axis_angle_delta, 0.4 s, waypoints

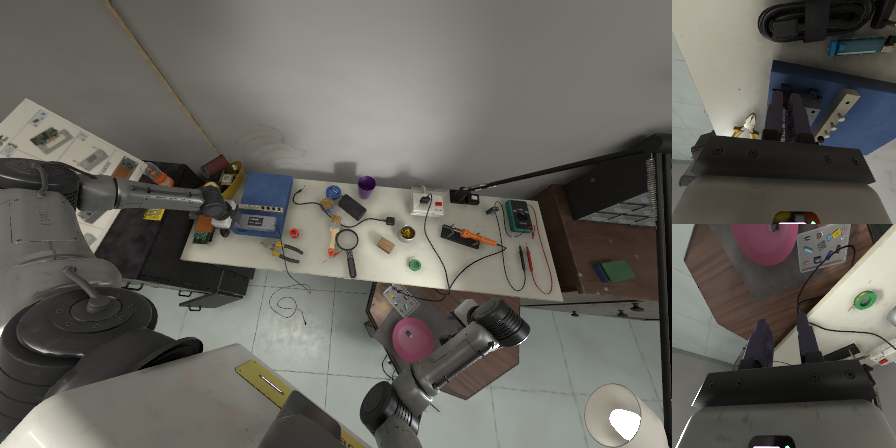R 384 -277 169, 0 0 -100, 35 94 0, 30. L 278 528 80, 0 0 -100, 90 44 0, 8. Base. Head 32 68. Camera 208 30 866, 32 20 -93, 53 -85 0

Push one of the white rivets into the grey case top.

right position: 0.0 0.0 0.0
left position: 0.0 0.0 -0.2; rotation: -0.67 -0.74 -0.08 0.1; gripper: 0.0
base: 0.0 0.0 0.0
head: -0.2 0.0
